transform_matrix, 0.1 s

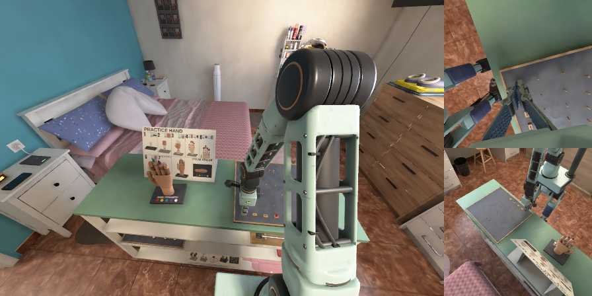R 363 68 866, 0 0 -100, 100 -1 0, 1. Base. Camera 5 142 1543, 76 6 -65, 8 -100 0
matrix: 0.012 1.000 -0.005 0.363 1.000 -0.012 -0.002 0.068 -0.002 -0.005 -1.000 0.866; gripper: 0.001
base: 0.000 0.000 0.000

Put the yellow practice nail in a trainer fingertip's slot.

matrix: 0.013 1.000 -0.004 0.363 1.000 -0.013 -0.002 0.068 -0.002 -0.003 -1.000 0.878; gripper: 0.000
